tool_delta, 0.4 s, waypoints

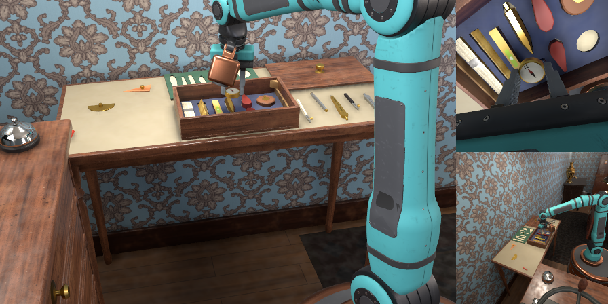R 2 595 1267, -1 100 0, 100 1 -8, 38. Camera 688, -1 53 85, 100 2 0

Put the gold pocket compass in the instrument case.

R504608541499501500496
